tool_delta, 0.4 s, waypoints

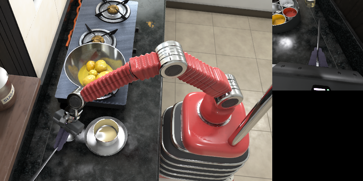R -271 1215 504, -37 82 -43, -83 -8 56, 8. Camera 1242, 5 83 56, 100 -6 0

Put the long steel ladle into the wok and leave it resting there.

R548507431500500500493
